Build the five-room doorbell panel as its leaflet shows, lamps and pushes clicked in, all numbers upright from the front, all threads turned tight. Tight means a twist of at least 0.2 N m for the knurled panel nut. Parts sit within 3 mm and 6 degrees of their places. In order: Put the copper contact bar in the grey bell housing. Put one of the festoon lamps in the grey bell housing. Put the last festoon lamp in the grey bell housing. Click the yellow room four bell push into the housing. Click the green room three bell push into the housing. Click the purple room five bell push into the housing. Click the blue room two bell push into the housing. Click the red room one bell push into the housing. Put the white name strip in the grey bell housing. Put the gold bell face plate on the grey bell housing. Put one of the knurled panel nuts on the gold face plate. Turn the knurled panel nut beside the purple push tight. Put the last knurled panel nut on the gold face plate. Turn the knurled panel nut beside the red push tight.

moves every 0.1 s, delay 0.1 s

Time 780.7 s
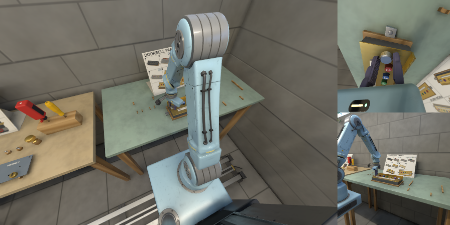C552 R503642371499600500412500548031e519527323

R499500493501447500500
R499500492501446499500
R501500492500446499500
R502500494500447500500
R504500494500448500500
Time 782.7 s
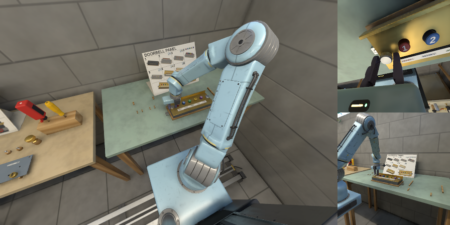C552 R510642371500600500594500534031e555535332

R497500502500481500500
hold
hold
hold
R500500500500500500469
hold
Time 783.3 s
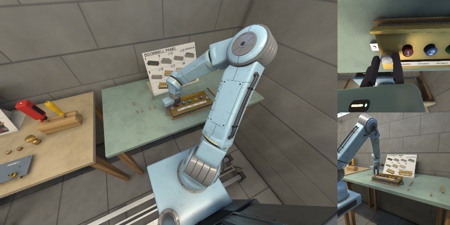C552 R509642371500600501584500555031e558537334

hold
R501500500
hold
hold
R501500500500505500500
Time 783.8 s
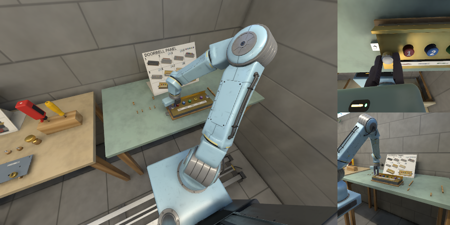C552 R509642371500600501583500555024e558537334

R502500498499516500500
R502500496499528500500
R502500495500542501500
R501500493500552501500
R500500493500554500500
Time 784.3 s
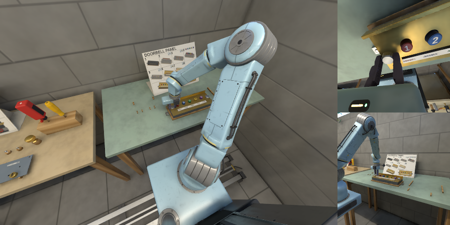C552 R509642370500600500598500517024e554534332

R499500493500554501500
R498500494500554501500
R496499495500555501500
R495499496500554501500
R495499497500555501500
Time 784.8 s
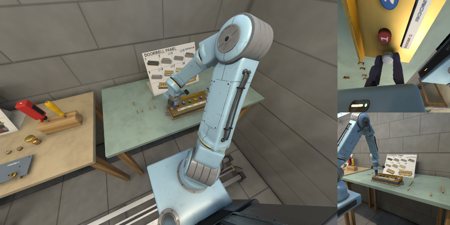C552 R508642367500600500566500425024e544529327

R494499498500554501500
R494499499500554500500
R494499501500553500500
R495499502500553500500
R495499503500554500500
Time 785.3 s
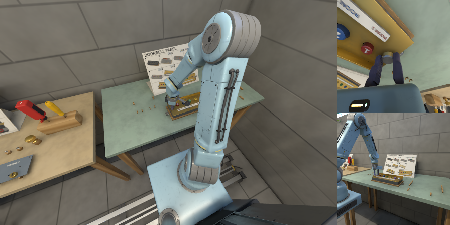C552 R506642366500600500469500405024e534527324

R496499504500554500500
R497499505500553500500
R498499505500554501500
R499499506500553501500
R501499506500554500500
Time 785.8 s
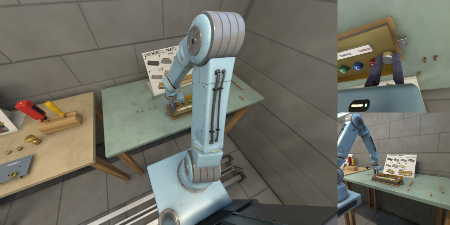C552 R504643368500600500403500478024e525527323

R502499505500553501500
R503499505500554501500
R504499504500554501500e492501499
R505499503500553500500
R506499502500554501500
